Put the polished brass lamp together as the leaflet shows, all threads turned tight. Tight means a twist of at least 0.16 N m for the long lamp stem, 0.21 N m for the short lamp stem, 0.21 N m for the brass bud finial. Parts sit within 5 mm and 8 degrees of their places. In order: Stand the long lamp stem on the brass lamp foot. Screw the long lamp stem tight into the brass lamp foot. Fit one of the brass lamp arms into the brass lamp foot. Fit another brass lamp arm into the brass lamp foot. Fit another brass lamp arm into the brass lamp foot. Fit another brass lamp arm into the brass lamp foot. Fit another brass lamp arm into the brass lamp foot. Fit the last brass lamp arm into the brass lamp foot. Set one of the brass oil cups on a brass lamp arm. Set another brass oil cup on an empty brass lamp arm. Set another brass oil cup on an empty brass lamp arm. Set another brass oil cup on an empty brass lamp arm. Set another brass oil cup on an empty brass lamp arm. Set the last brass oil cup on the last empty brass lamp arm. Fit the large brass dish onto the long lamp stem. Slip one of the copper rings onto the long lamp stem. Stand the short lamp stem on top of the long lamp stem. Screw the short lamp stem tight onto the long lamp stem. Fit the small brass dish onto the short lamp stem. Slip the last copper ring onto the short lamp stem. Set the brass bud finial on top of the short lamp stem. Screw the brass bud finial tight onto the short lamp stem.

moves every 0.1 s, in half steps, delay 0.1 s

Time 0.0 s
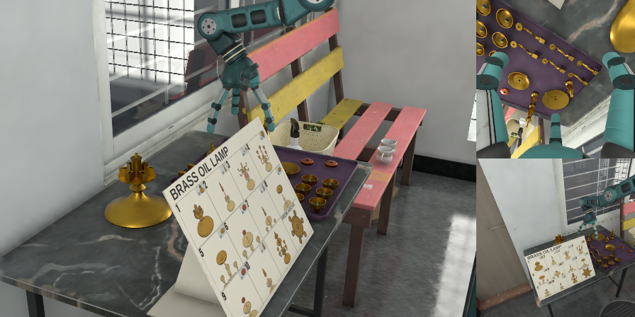C523 R506631607500600500408500538148t500416653i573542653m427542653e548548595

hold
R497498505501488502500
R494494516503466503500
R491490527505444503500
R489484534507426502500
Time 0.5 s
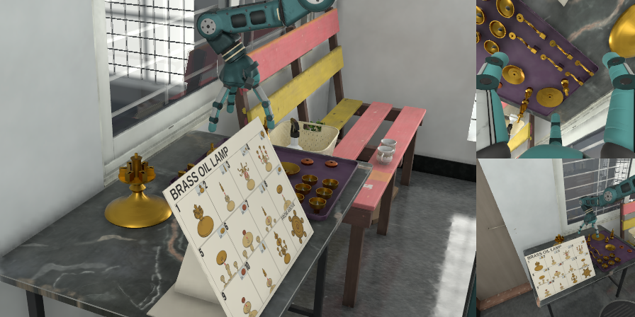C523 R505630609498600501403498522148t500416653i573542653m427542653e548548595

R489474541508416500500
R493466541507412494500
R499458542506414490500
R503450541505416488500
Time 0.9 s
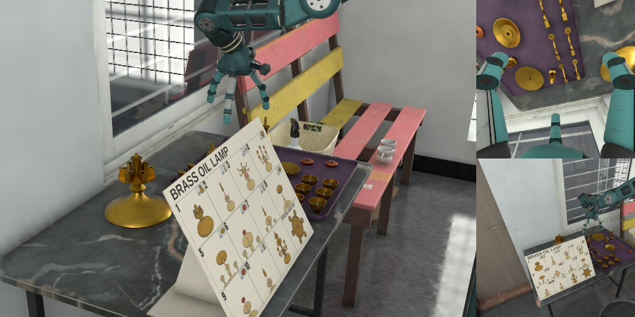C523 R503624618498600504408500461148t500416653i573542653m427542653e550551592

R507446540505416488500
R509442539503418487500
R513438538501418487500
R515434537500416485500
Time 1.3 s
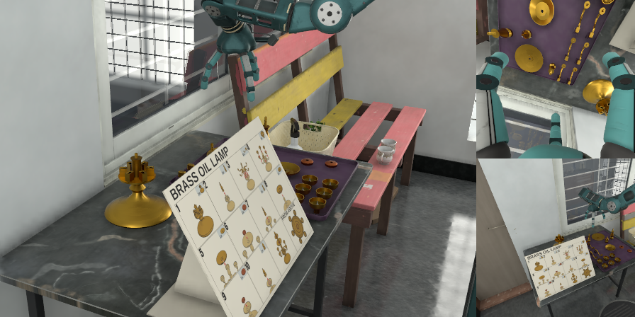C523 R505612627504600506448508415148t500416653i573542653m427542653e556559591

R517434537500414485500
R520432536500414485500
R522430533503414487500
R523432531506414486500
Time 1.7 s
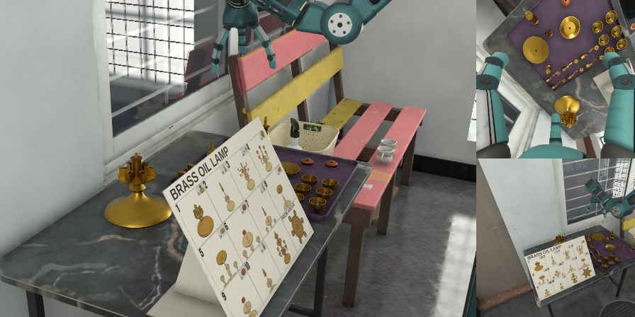C523 R509597635509599510510509401148t500416653i573542653m427542653e563565591

R520440528509424487500
R517452522509440489500
R510472514509462493500
R504490505503484497500
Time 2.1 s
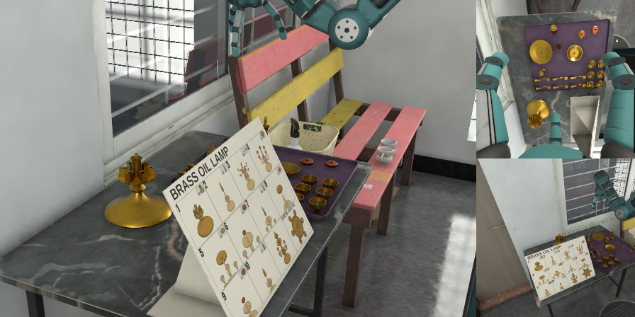C523 R513585640509597522558512420148t500416653i573542653m427542653e567568593

R501498502
hold
hold
B500500504
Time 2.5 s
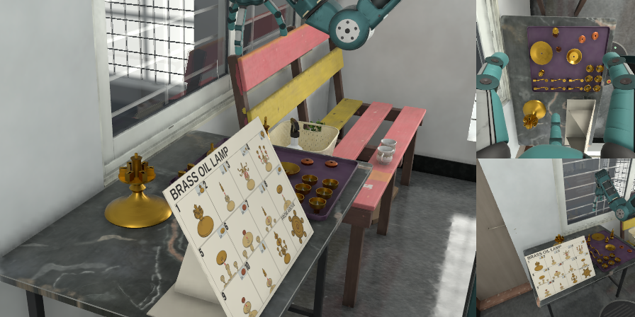C523 R513584641509597523561512422148t500416653i573542653m427542653e568569594

B500500514
B500500528
R499500496 B500500541
B500500553
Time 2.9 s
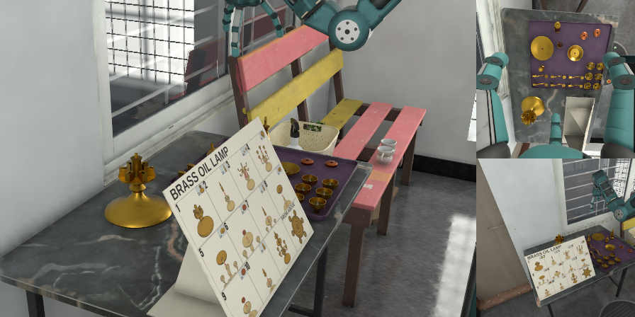C523 R509584634508597523565512425148t500416653i573542653m427542653e567569591

R499500496502498500500 B500500562
B500500569
R500500498500500500500 B500500574
B500500576
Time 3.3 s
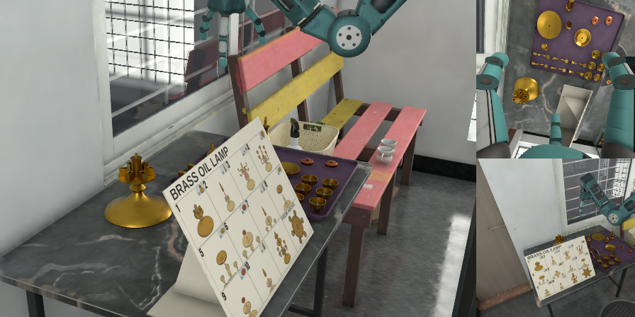C523 R498584608503597525579513440148t500416653i573542653m427542653e564569578

B500500574
B500500570
B500500564
B500500556
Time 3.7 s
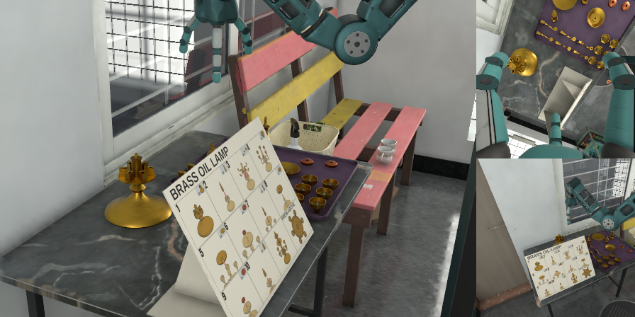C523 R492585578498597525590512458148t500416653i573542653m427542653e563569562

B500500545
B500500533
R499500504 B500500519
B502500504
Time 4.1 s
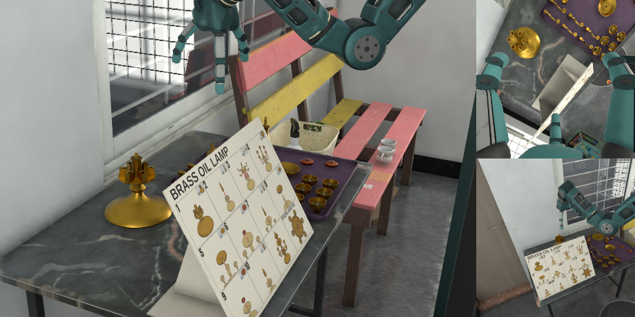C523 R492584560495597524594513470148t500416653i573542653m427542653e564569552

R501500504 B512500487
B527499470
R492504504 B541498455
B551497445
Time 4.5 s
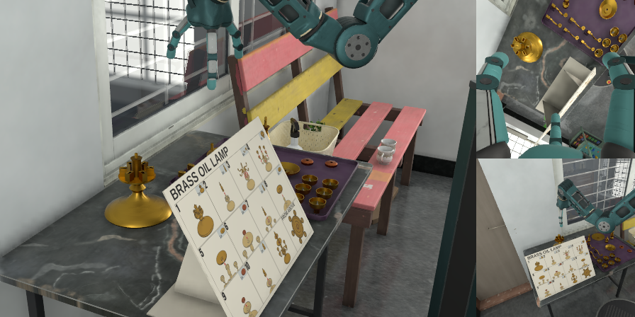C523 R486583567495597525593513465148t500416653i573542653m427542653e559569554

B557497440
B557497440
B552497444
B543498453
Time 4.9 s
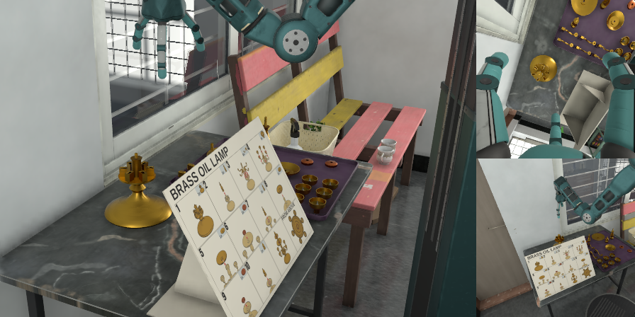C523 R462585591501597525585512449148t500416653i573542653m427542653e534569564

B531499467
B516499484
R506496494
hold
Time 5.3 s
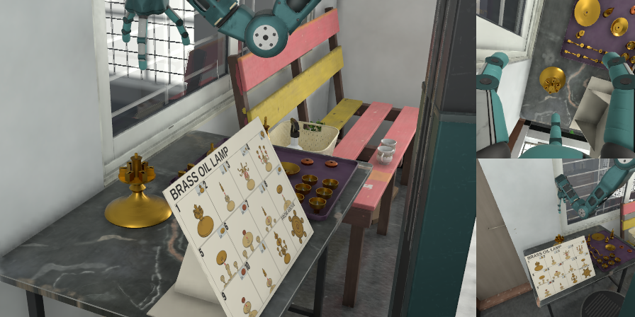C523 R454585604503597524580512442148t500416653i573542653m427542653e521569573

hold
hold
hold
hold
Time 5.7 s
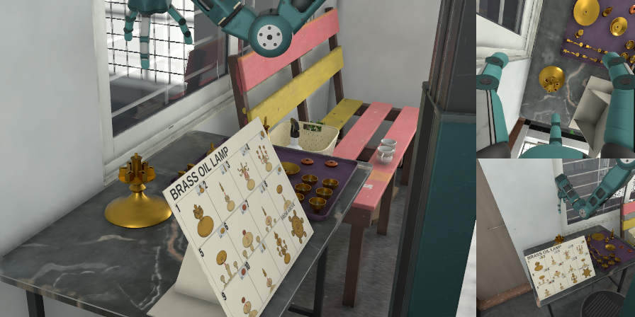C523 R455584603503597525580513442148t500416653i573542653m427542653e521569573

hold
R502498498
hold
Rt500501500i499500500m501500500 B500500500
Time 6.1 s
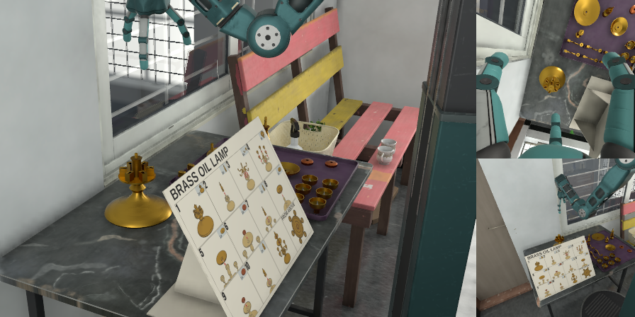C523 R455584603503597525580512442148t500416653i573542653m427542653e521569573

R502506506t500507500i494497500m506497500
R508512514498502500500t500512500i490494500m510494500
R516516522498504500500t500511500i490494500m510494500
R522518528498506500500t500508500i491495500m509495500
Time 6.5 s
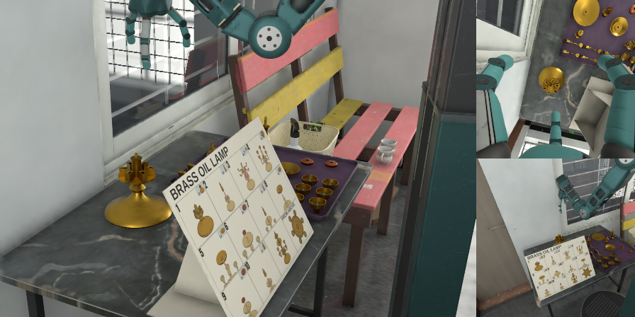C523 R456586605503597524580512441133t500425653i565537653m435537653e522569573

R528524536498508500500t500506500i491495500m509495500
R534530542498508500500t500505500i491495500m509495500
R536534546498508500500t500505500i491495500m509495500
R536534548496510502500t500507500i491495500m509495500
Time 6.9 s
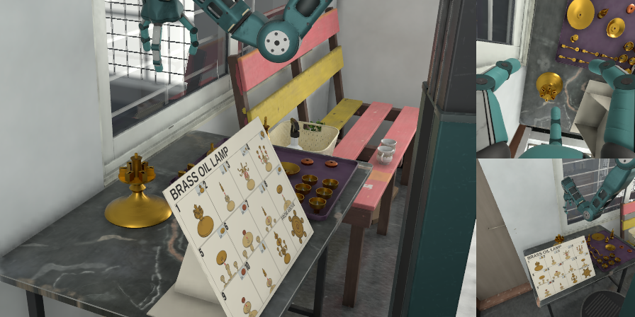C523 R462592613504597522576511436111t500434653i554531653m446531653e527572576

R538534548496510502500t500508500i490494500m510494500
R540534546498510502500t500508500i490494500m510494500
R540532546498510500500t500508500i490494500m510494500
R540532546496510502500t500508500i490494500m510494500
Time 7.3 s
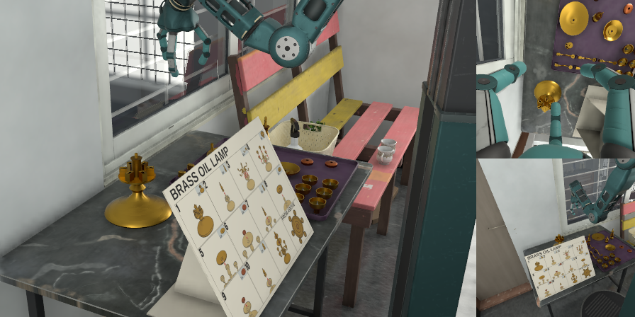C523 R471599623505598519571510431087t500443653i543525653m457525653e534576580

R542534546496510502500t500508500i489494500m511494500
R540532546496512502500t500509500i491495500m510495500
R542532546496512500500t500512500i495497500m505497500
R542532544496512502500t500512500i497498500m503498500
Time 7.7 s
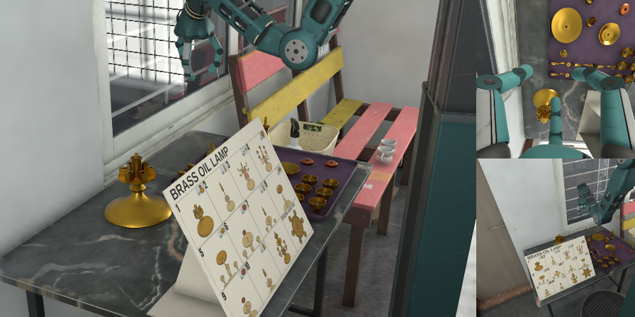C523 R479606633505599515565508425062t500453653i531518653m469518653e541578583

R544534544498512502500t500506499i497498499m503498499
R544532542498512502500t500510497i485491495m515491495
R544532542496512502500t500504500i499500500m501500500
R544532544496512502500t500507499i493496498m506496498
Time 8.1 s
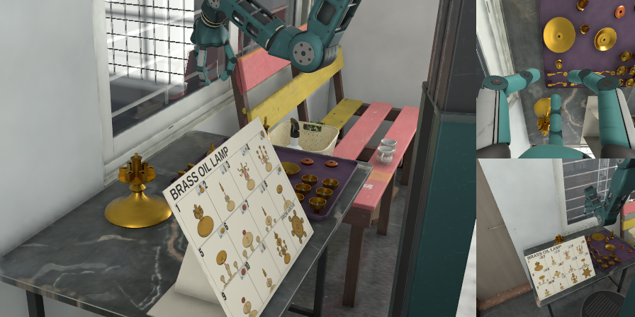C523 R489613642505599512558507419041t500466651i523513651m478513651e546580585

R544532544496512502500t500500501i507504502m493504502
R546530542496512502500
R546532540496514502500
R546532540498514502500
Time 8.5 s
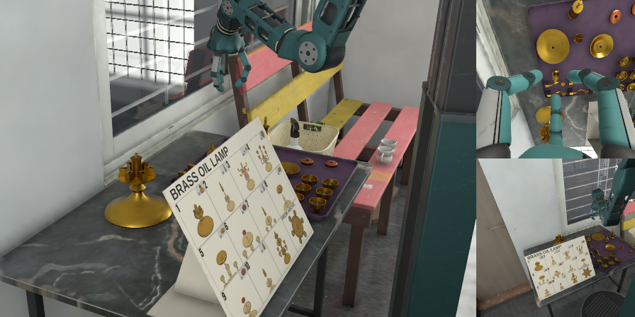C523 R499620652504600508550505414047t500467652i527516652m473516652e550581587

R546530540498514502500
R548530540496514502500
R548530542496512502500
R548532540496512502500
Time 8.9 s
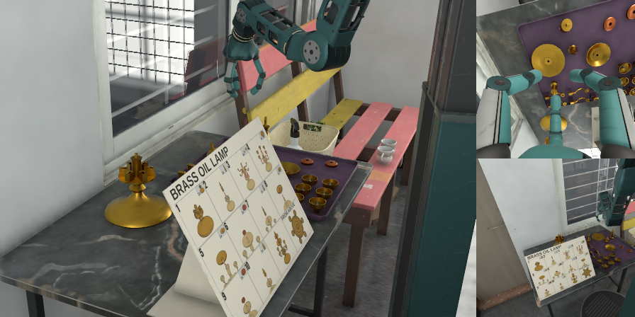C523 R509627660503600504541503409049t500467652i528516652m472516652e554581590

R548532540498514502500
R548532538498514502500
R548532536498514502500
R546532534498512504500
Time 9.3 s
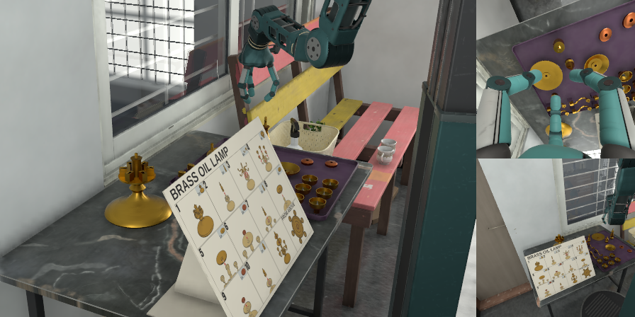C523 R519634669502600501531501405049t500467652i528516652m472516652e556580594

R538534528498510504500
R528534520500508502500
R516532512500506500500
R506526504
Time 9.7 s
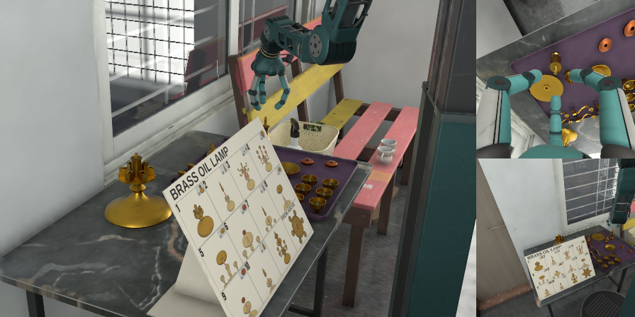C523 R527642674500600500524500403049t500467652i529516652m472516652e558579597

R502516500
hold
R500502498
hold
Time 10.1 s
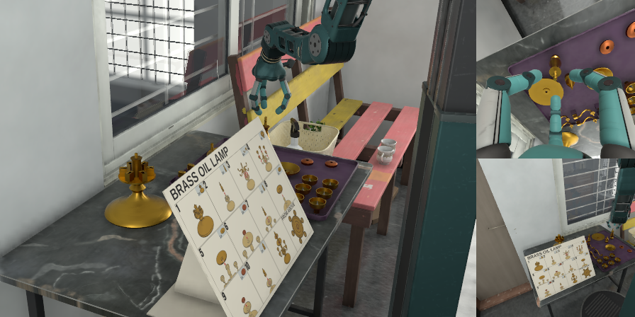C523 R527645675500600500524500403049t500467652i528516652m472516652e558579598

hold
R498514500
R496532498
R496554498
R498570500
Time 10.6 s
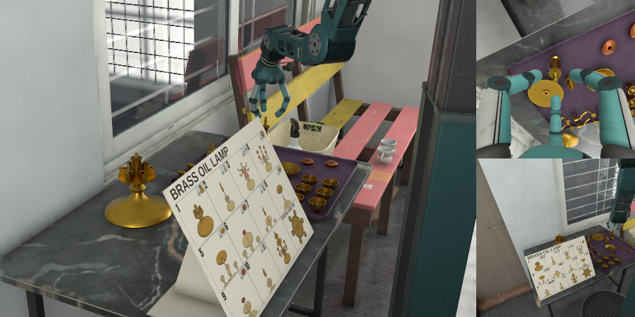C523 R527648674500600500524500403049t500467652i529516652m472516652e558579598

R498578500
R498576502
R500562500
R502540500
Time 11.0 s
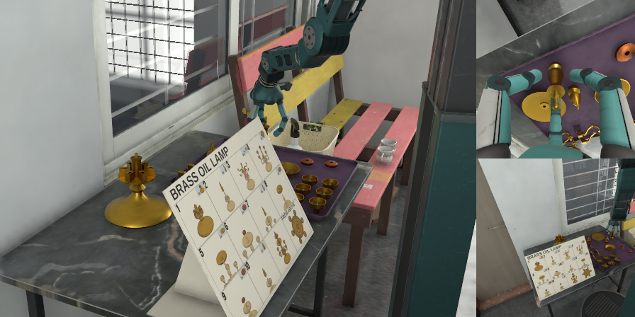C523 R526664674500600500524500403049t500467652i529516652m472516652e555575605

R502520498
R500508498
R500502498
hold
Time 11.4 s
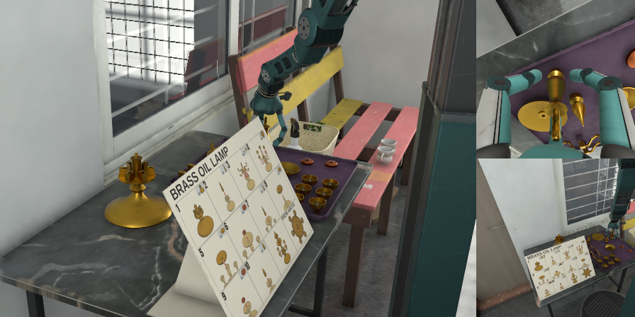C523 R526670674500600500524500403049t500467652i529516652m472516652e552572610

Ri499500500m501500500
Rt500506500i494497500m506497500
Rt500511500i490494500m510494500
Rt500511500i490494500m510494500
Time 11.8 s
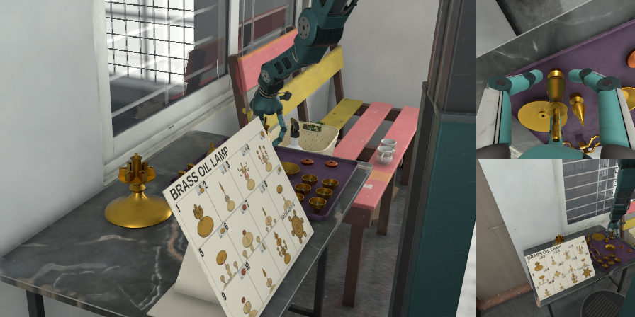C523 R526670674500600500524500403043t500470652i526515652m474515652e552572610

Rt500501500i497499499m503499499
Rt500509496i486492493m514492493
Rt500522488i472484481m528484481
Rt500533480i461478468m539478468
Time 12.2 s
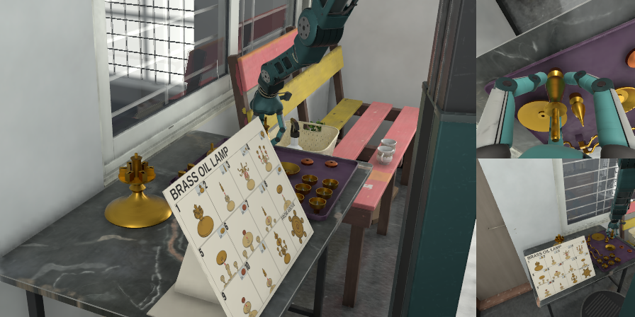C523 R526670674500600500524500403029t500477652i520511652m481511652e552572610

Rt500531481i463478470m537478470
hold
hold
hold
hold
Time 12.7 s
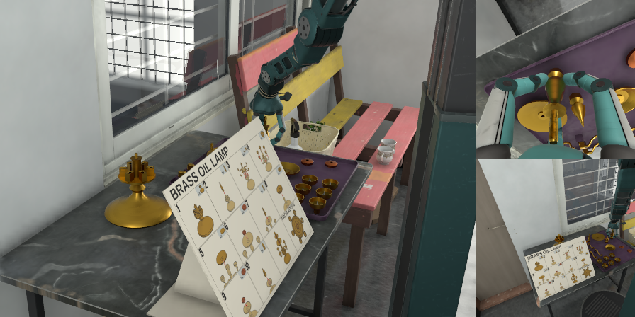C523 R526670674500600500524500403027t500478651i519511651m482511651e552572610

R500496500
hold
R500496500
hold
hold
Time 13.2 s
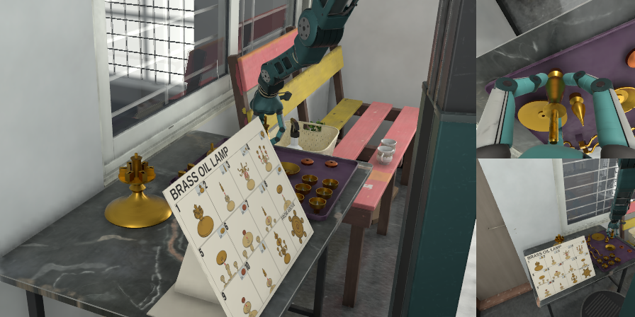C523 R526670674500600500524500403027t500478651i519511651m482511651e553572609

R498482498500498500500
R492462490
R476446468500496500500
R460434446500492500500
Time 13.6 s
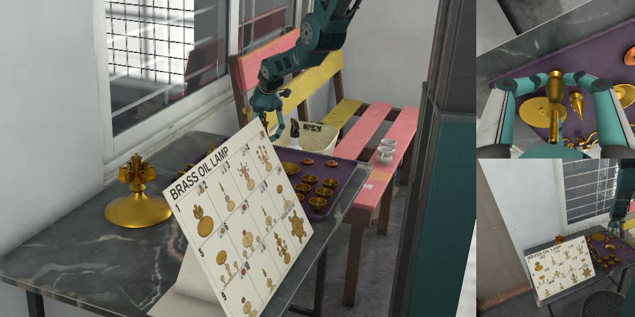C523 R526666674500600500525500403027t500478651i519511651m482511651e554575605

R446426428500488498500
R436426416500484498500
R428430408498478500500
R426434404496474500500
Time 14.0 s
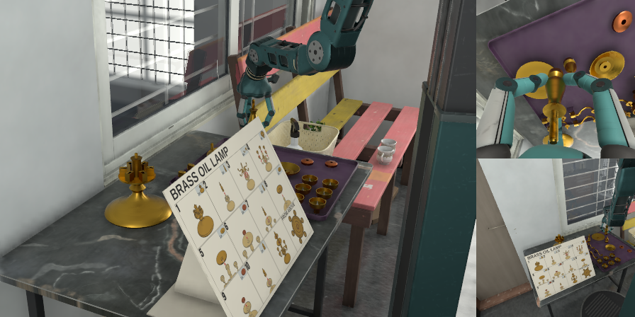C523 R515652659501600500533500405027t500478651i519511651m482511651e557582589

R424436402498470500500
R422440402498468500500
R420444400498466500500
R418450400498464500500
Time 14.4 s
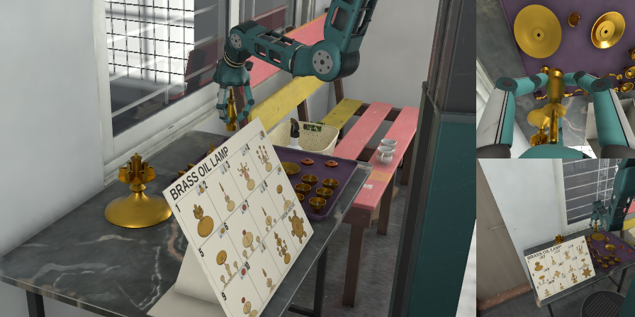C523 R499638638501600500552499415027t500478651i519511651m482511651e557584580

R416454398498464500500
R414458398498464500500
R412464398500462502500
R410468396500462502500
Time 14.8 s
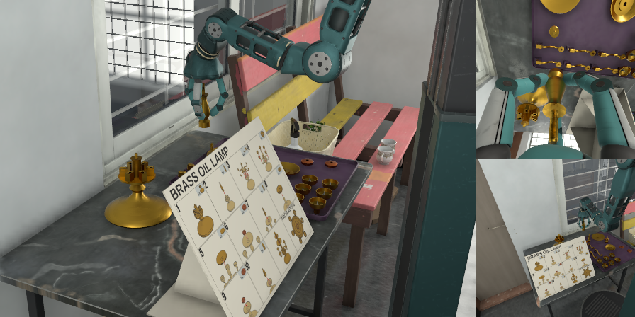C523 R482629616502600500573498431027t500478651i519511651m482511651e552583576

R410472396498464502500
R410476396498466502500
R412482398498466504500
R414488398498466504500
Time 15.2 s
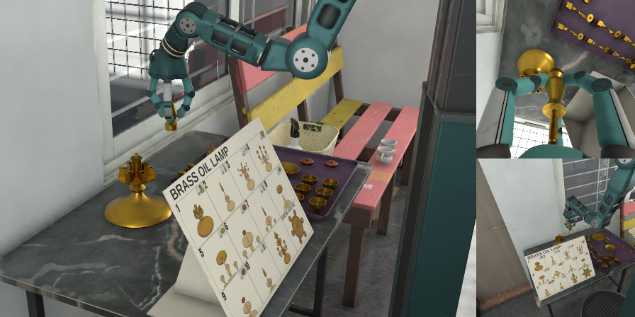C523 R463623594502600500588499453027t500478651i519511651m482511651e541580573

R432506420500474502500
R458524450500484502500
R482524476
R494510494
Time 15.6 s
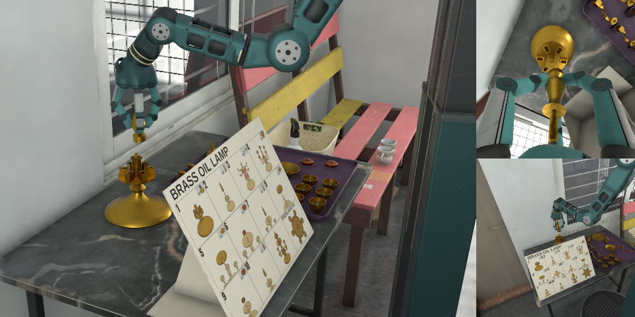C523 R448625576501600501596499472027t500478651i519511651m482511651e530575569

hold
hold
hold
hold
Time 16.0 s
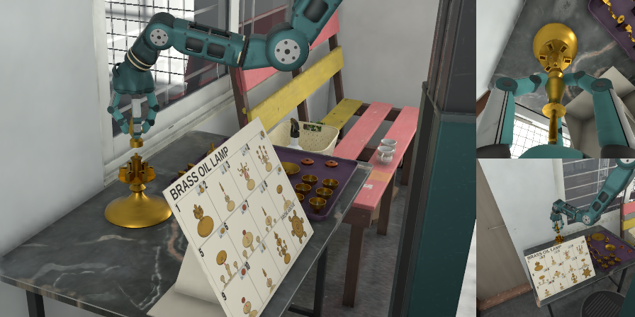C523 R447627576500600500596500472027t500478651i519511651m482511651e530575568

hold
R502498500
hold
R500498500
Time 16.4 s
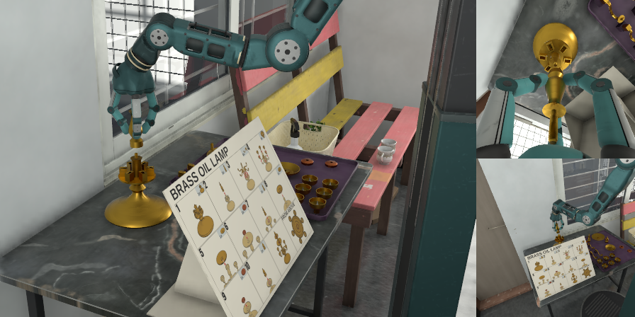C523 R447627575500600500596500472027t500478651i519511651m482511651e530575568

hold
hold
R498506506
R498514512
R498518512500500502500
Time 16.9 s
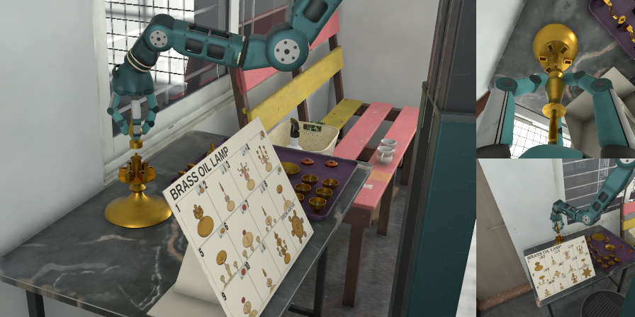C523 R447628576500600500596500472027t500478651i519511651m482511651e530575569

R498516510
R500512504
R500508500
R500506500
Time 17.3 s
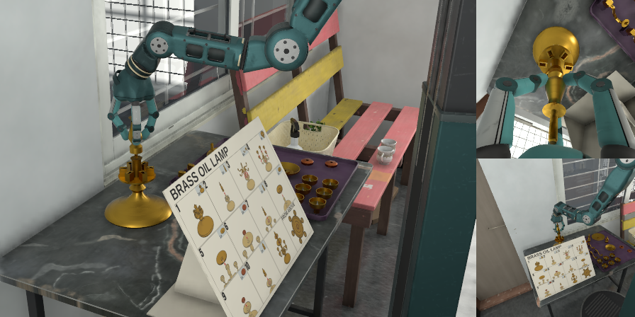C523 R446632578499600500596501472027t500478651i519511651m482511651e530575569

R500506500
R500508500
R500508500
R502504500
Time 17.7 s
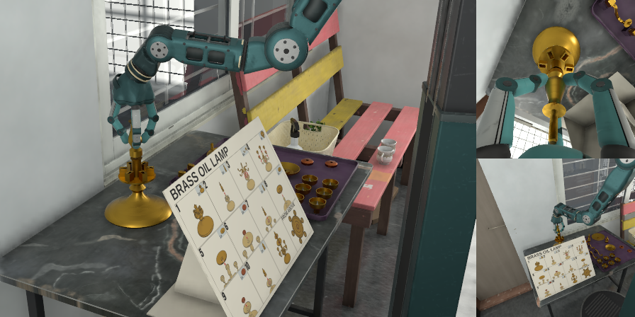C523 R446634578499600500596501472027t500478651i519511651m482511651e530575569

hold
hold
hold
R500500498500528500500
R500500498500560500500
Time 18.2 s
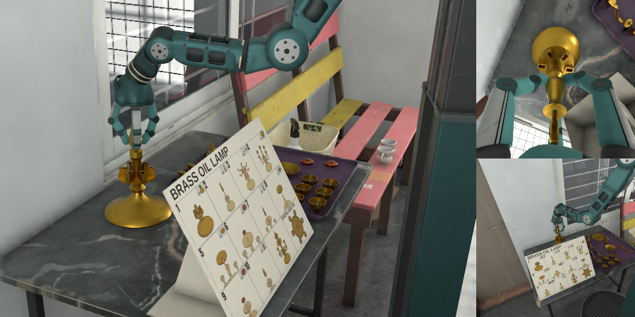C523 R446634578499600500595501470027t500478651i519511651m482511651e530575569

R500500498500586498500i464478472m536478471
R500500498500604498500
R500500498500616500500
R500500498502618500500
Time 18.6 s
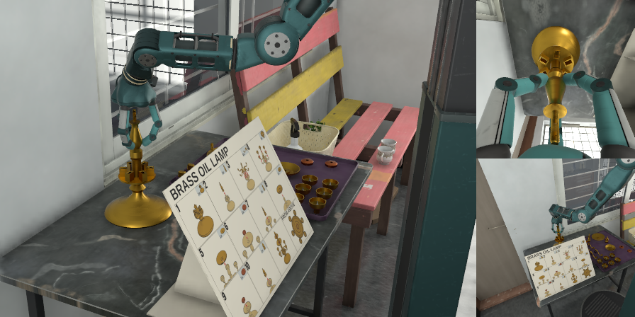C523 R446634578499600500556500417026t500478651i518511651m482510651e524571566

R500500498502600498500
R500500500500580498500
R500500500500564498500
R500500500500538498500
